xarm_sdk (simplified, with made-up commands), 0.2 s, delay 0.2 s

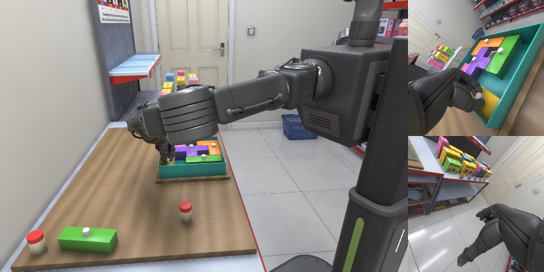R 417 -336 242, 0 0 -100, 100 0 0, 81, tips 13 -10 103, 18 89 104, 3 90 105, -11 90 102, -24 88 86. L 362 441 73, 2 -1 -100, -66 75 -2, 13, tips 13 -26 105, 21 -51 105, 6 -52 106, -8 -34 48, -18 -34 44. Base. Camera -367 704 490, 80 -45 -40, -49 -87 -2
right.set_servo_cartesian([417.3, -335.8, 241.7, -179.9, 0.1, 90.0])
right.set_gripper_position(850)
right.move_thumb(12.6, -10.4, 103.3)
right.move_index(17.7, 89.0, 104.3)
right.move_middle(3.3, 89.6, 105.3)
right.move_ring(-10.5, 89.9, 102.2)
right.move_little(-23.7, 87.9, 85.8)
left.set_servo_cartesian([362.0, 441.3, 72.7, -178.7, 0.3, -138.4])
left.set_gripper_position(136)
left.move_thumb(12.8, -26.4, 104.6)
left.move_index(20.6, -51.4, 105.3)
left.move_middle(5.5, -52.4, 105.7)
left.move_ring(-8.2, -34.5, 48.0)
left.move_little(-18.0, -34.1, 43.7)
base.move(0.0, 0.0, 0.0)

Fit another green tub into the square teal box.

right.set_servo_cartesian([417.5, -335.5, 241.8, -179.9, 0.1, 90.0])
right.move_thumb(12.5, -10.3, 103.3)
left.set_servo_cartesian([361.6, 441.6, 73.2, -178.7, 0.3, -138.4])
left.set_gripper_position(232)
left.move_thumb(12.8, -20.6, 104.4)
left.move_index(19.6, -54.9, 105.3)
left.move_middle(5.4, -54.9, 105.7)
left.move_ring(-8.2, -33.5, 53.0)
left.move_little(-18.0, -33.1, 47.8)
base.move(-0.1, 0.0, 0.0)
